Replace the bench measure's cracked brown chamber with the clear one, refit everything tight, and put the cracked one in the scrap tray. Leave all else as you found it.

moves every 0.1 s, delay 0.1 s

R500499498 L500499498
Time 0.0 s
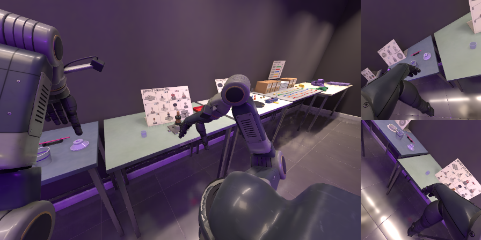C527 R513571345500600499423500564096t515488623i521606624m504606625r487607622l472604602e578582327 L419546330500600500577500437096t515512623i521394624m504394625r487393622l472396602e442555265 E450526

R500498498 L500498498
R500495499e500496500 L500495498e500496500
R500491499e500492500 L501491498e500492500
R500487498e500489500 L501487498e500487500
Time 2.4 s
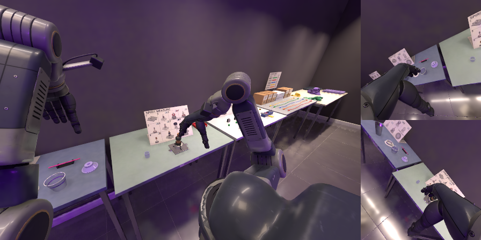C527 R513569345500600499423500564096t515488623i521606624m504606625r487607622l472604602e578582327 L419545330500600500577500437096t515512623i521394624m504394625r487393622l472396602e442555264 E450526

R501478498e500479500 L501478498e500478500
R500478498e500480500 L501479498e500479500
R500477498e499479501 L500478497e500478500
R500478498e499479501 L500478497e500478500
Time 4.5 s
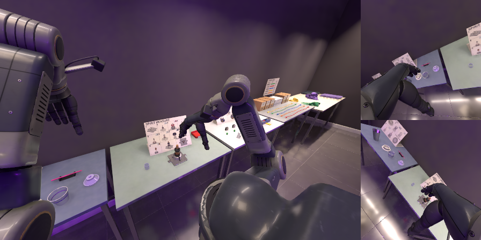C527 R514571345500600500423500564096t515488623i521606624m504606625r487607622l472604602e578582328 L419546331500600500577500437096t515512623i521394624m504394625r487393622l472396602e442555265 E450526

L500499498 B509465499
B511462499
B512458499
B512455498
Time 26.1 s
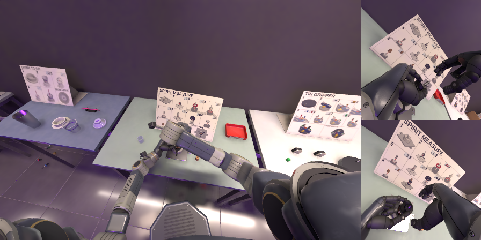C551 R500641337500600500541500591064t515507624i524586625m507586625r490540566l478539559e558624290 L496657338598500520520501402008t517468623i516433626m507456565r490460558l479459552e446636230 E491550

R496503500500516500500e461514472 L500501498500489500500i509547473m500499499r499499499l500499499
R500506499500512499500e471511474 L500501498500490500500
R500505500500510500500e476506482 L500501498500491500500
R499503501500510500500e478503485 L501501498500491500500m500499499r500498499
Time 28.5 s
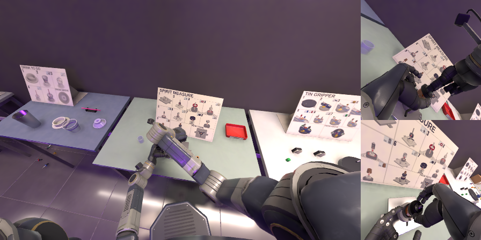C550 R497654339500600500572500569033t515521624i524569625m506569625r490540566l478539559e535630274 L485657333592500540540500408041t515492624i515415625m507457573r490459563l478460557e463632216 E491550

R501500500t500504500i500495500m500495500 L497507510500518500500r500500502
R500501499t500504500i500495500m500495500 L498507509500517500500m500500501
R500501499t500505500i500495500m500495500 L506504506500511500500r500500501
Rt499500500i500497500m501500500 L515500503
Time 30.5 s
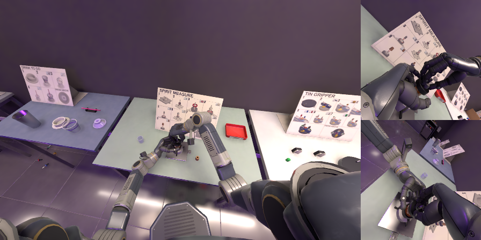C550 R497654338501600501401500512019t517528624i524561625m505563626r490542556l478542551e553632272 L496660338599500515515500401041t515492624i515415625m507457574r490460566l478460559e445636232 E491550

R501500500499445500500
R501500500499445500500
R500500499500445499500
R500500499500445499500
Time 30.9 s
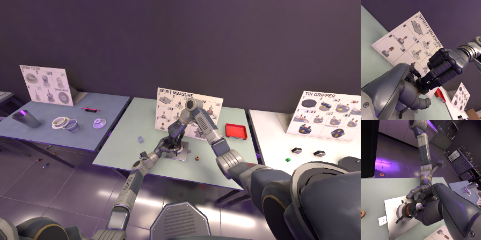C551 R497654338500600501424500435019t516528624i524561625m505563626r489543556l478542551e552622293 L496660338599500515515500401041t515492624i515415625m507457574r490460566l478460559e445636232 E491550

R500500499499447499500
R499500499499451499500e485462532
R499500499500453499500e491459531
R501500500500452499500e487457527
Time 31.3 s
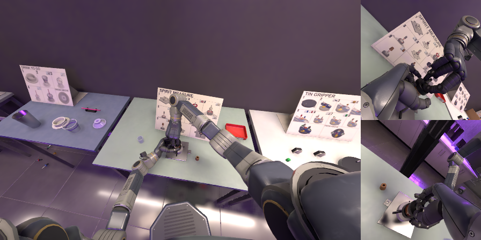C551 R497654338500600500492500400019t516528624i524561625m505563626r489543556l478542551e545608308 L496660338599500515515500401041t515492624i515415625m507457574r490460566l478460559e446636232 E491550

R501500500500453499500e484462520
R501500500500461500500t497519494i499492497m500489495e485473512
R500500499500471500500
R500500499500485499500e492491503
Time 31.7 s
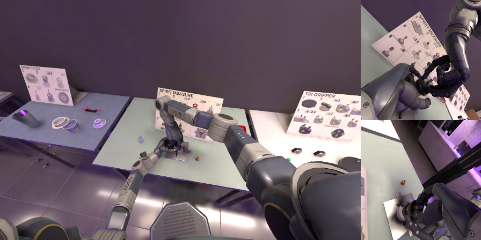C551 R497654338499600500552500415019t516528624i524561625m505563625r489543556l478542551e541593317 L496660338599499515515500401041t515492624i515415625m507457574r490460566l478460559e446636232 E491550

hold
hold
hold
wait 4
R500500499501499500500t499513497i499495499m500492497 L500499500501501500500t500495500i500505500
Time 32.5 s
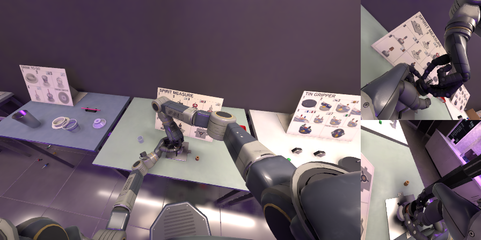C551 R497654338500600499559499420019t515528624i524560625m506563625r489543556l478542551e539591317 L496660338599500515515500401041t515492624i515415625m507457574r490460566l478460559e446636231 E491550

Rt500504499i500499500m500497499
Rt500499500i500501500m500501500e497495502 L501499499500500501500t500495500i500505500
R500500499500503499500t500498500i500502500m500502500 Lt500496500i500505500
R500499499500513499500t499497500i500503500m500503500 L500499499t500496500i500505500
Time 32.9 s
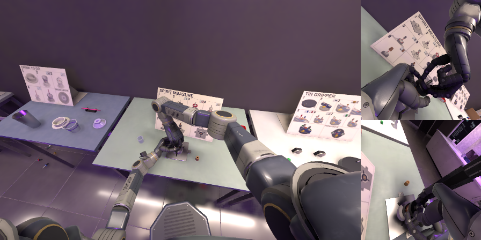C551 R497654338500600500560500420022t515526624i525562625m506565626r489543556l478542551e540590318 L496660338599500515515500401033t515487624i515420625m507457574r490460566l478460559e445636232 E491550

R500499499500524500500t500496500i500505500m500505500e507502501 Lt500497500i500505500
R500499500501538500500t500495500i499509500m500506500r500499502l500500503 Lt500496500i500505500
R501499500501549500500t500498500r500498506l501498505 Lt500497500i500504500
R501499499500554500500m501502500r500499504l501497506e539519492 Lt501490499i501509498m500500497r500500498l501500499
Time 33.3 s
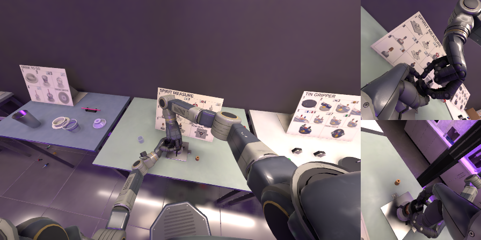C551 R497654338500600500519500402033t515522624i524570625m506571626r490542557l478542553e544591317 L496660338599500515515500401029t515485624i515424626m507457574r490460566l478460559e446636232 E491550

R501499499500555500500i500501500r500499506l500499503 Lt501484498i502515497r500500497l501500497
R501499499500554501500r500499505l500500502 L501500499t501483497i502516497m500500497r500500497
R501499498500554501500r501498503l500500502 L501501499t501481497i501517497m500500497r500500497l500500498
R501499498500555500500r500500502 L500501499m500500497r500500497l500500498
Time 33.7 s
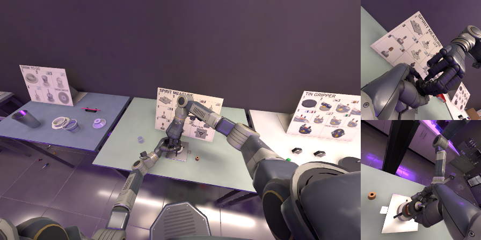C551 R497654338500600500440500420035t515522624i524572625m507572626r490540565l478540557e562602311 L496660338599500515515500401027t515483624i516425625m507457571r490460563l479460556e445636232 E491550

R500499499500555500500r500500501l501500501 Li502518496m500500497r500500497l500500498
R500499499500554501500l501500501 Lm500500497r500500497l501499498
R500500499500554500500
R499500499500555500500l500499501 Lm500500497r500499497l500499498
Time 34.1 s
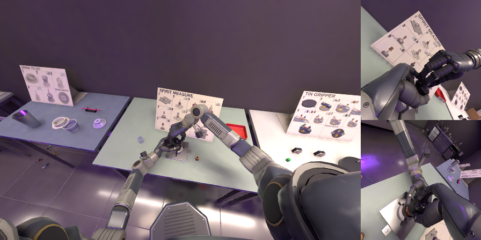C551 R497654338500600500400500491035t515522624i524572625m507572626r490540566l479540559e575617294 L496660338599500515515501401027t516483625i515426625m507457567r490460559l479460554e445636232 E491550

R499499499500555500500
R499499498500554500500
R499500499500554500500 Lm500499498r499499499l500499498
R499501499500554499500e477511483
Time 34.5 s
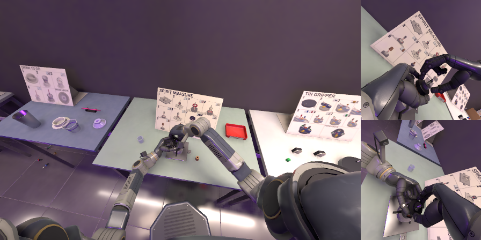C551 R497654339499600500426500568035t515522624i524572625m507572626r490540566l478539560e572629275 L496660338599500515515500401027t516483625i516426625m507457564r490459557l479459552e445636233 E491550

R500501498500554499500
R500501498500555499500 L500500499m500499499r500498499
R500501499499555499500e476492533
R500501500500555499500
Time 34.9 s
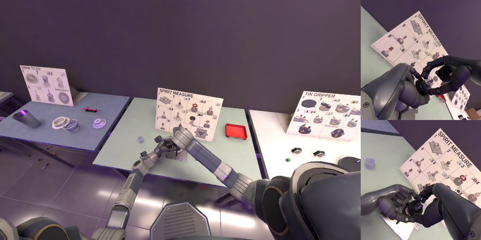C550 R497654339499600500501500600035t515522624i524572625m507572626r490540566l478539560e562632272 L496660338599500515515501401028t516483625i516426625m507455563r490457556l478458551e445636233 E491550

R500500499500553498500
R499499498499543498500
R499499498499531499500
R500499498499516499500
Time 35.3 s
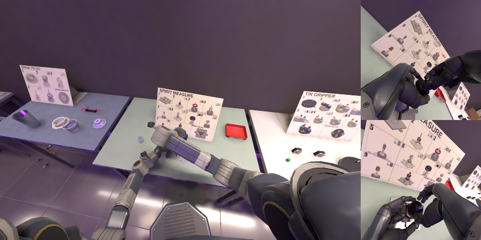C551 R497654339499600500566500575035t515522624i524572625m507572626r490540566l478539560e549627285 L496660338599500514514500401028t516483625i516426625m507455562r490457556l478458550e445636232 E491550

R500499498500505499500
hold
hold
R501500499499499500500t500504500i500497500m500495499
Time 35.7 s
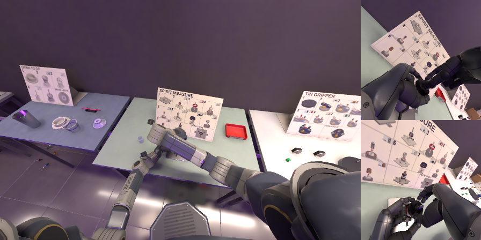C551 R497654338500600500573500569035t515522624i524572625m507572626r490540566l478539560e545625287 L496660338599500515515500401028t516483625i516426625m507455562r490457556l478458550e445636232 E491550

R501501499i500496500
Rt500504500i500496500m500495500
R500501499t500504500i500496500m500496500
Rt500499500i500496500m500496500
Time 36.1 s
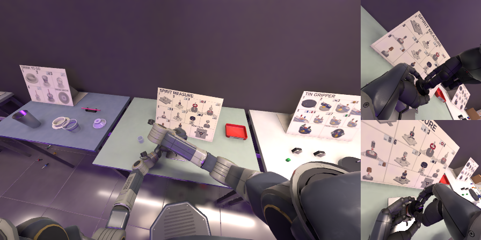C551 R497655338500600500572500569027t515525624i524568625m507566625r490540566l478539560e545626287 L496660338599500515515500401028t516483625i516426625m507455562r490457556l478458550e445636232 E491550

Ri500496500m500495500
Ri500496500m500501500
R500500499500498500500i500496500m500501500
R500500499500489500500i500496500e510502498
R500500499500477500500t500503500i499499500m500498500
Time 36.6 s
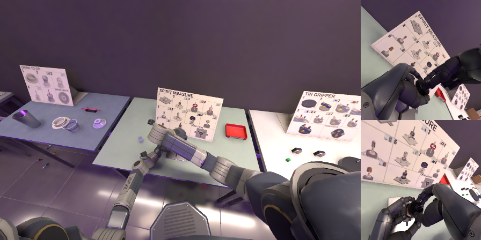C551 R497655338500600500570500572024t515524624i524562625m507565625r490540566l478539560e547626287 L496660338599500515515500401028t516483625i516426625m507455562r490457556l478458550e445636232 E491550

R501500499500462500500t501509499i499497499m500496499r500500498l501501498
R501500498500450500500t501514497i499495498m499493498r500500497e535514471
R501500498500446500500t500517495i499492497m499493497r500500497l501500497
R501500498501445500500r500500497l501500497
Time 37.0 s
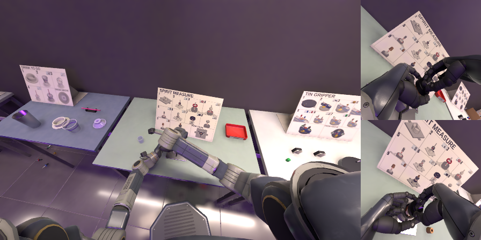C551 R497655338500600499525501597021t517526624i524562625m506563625r490540564l479540558e557630280 L496660338599500514514500401028t516483625i516426625m507455562r490457556l478458550e445636232 E491550

R501499499501445501500t498516495i499490497m500492497r500500497e523504476
R500499499500445501500t498516496r500500497l500500498
R501499500501445500500r500500497l500500498
R501499500501445500500
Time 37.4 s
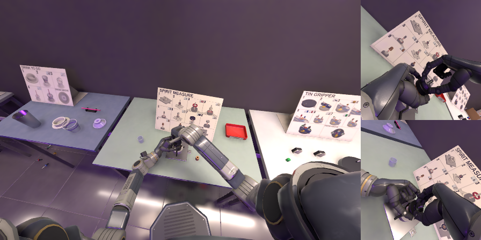C550 R497655338501600499445501584019t517528624i524561625m506563625r490540561l479540555e567631271 L496660338599500515515500401028t516483625i516426625m507455562r490457556l478458550e445636233 E491550

R501500500500446500500t498516496r500501497l500501498
R502500500499446500500
R502500501499445500500
R501500501499445501500r500501499l500501498
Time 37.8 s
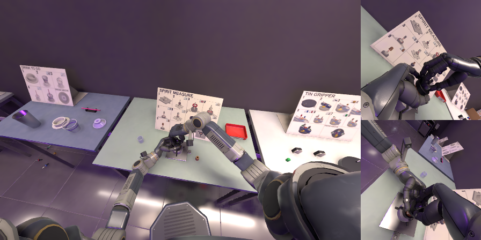C550 R497655338501600500401501516019t516527624i524561625m506563625r490540557l478540553e576622286 L496660338599500515515500401028t516483625i516426625m507455562r490457556l478458550e445636233 E491550

R501499501500445501500
R500499501500445500500
R500499501500445500500t497516495r499502499e465464541 Lt499482496
R500499501500445500500
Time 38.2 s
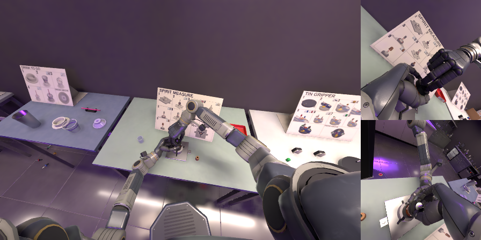C551 R497655338500600501422501438019t516528624i525561625m506563625r490541557l478541551e570609305 L496660338599500515515500401028t516483625i516425625m507455562r490457556l478458550e445636232 E491550

R499499500500445500500
R499499500500445499500
R499499500500445499500e454474513
R499499499500447499500
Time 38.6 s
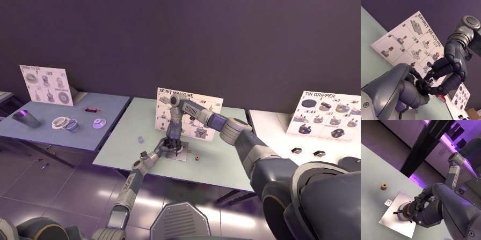C551 R498655338500600500493500400019t515528624i525561625m506563625r490543556l478541551e552596316 L496660338599500515515500401028t516483624i516425625m507455562r490457556l478458550e445636232 E491550

R499499499500456499500
R499499499500468500500
R499499499500483500500
hold
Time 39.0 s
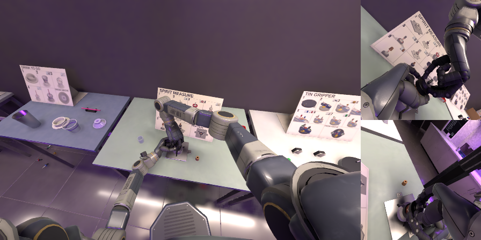C551 R498655338499600500555500417019t515528624i524561625m506563625r490543556l478541551e541590318 L496660338599500515515500401028t516483624i516425625m507455562r490457556l478458550e445636232 E491550

R499500499500499499500
hold
hold
Rt499512497i498494498m500493497e498496502
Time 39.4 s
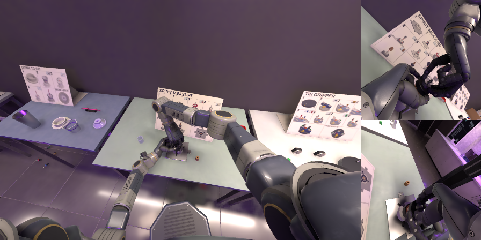C551 R498655338500600500559499420019t515528624i524561625m506563625r490543556l478541551e539590318 L496660338599500515515500401028t516483624i516425625m507455562r490457556l478458550e445636232 E491550

R499499499500499500500t499504499i499498499m500497499
Rt500499500i500501500m500501500e499495501
R499500499500502501500t500498500i500502500m500502500
R500500499501512500500t500497500i500503500m500503500
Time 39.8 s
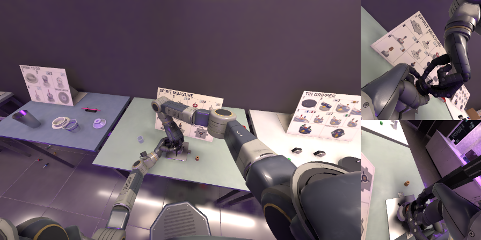C551 R497654338500600499560499420022t515526624i524562625m506564625r490543556l478541551e539588318 L496660338599500515515500401028t516483624i516425625m507455562r490457556l478458550e445636232 E491550

R500500499500524500500t500496500i500503500m500504500e509502500
R500499499500538500500t500496500i500508500m500506500r500498504l500499504
R501499499500549500500r500499504l500499503
R502500498500554501500t500499500i499504500r500498507l501498505e542519493
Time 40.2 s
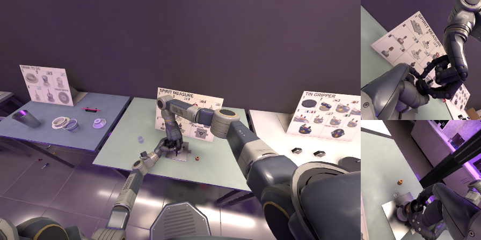C551 R497654338500600500528500404031t515523624i525568625m506569626r490542557l478541552e544590318 L496660338599500514514500401028t516483624i516425625m507455562r490457556l478458550e445636232 E491550

R502499499500555501500l501500503
R501499499500555500500r500501503l500500503
R500499499500554500500r500500502l500500503
R500499499500554500500r500500502l500500502
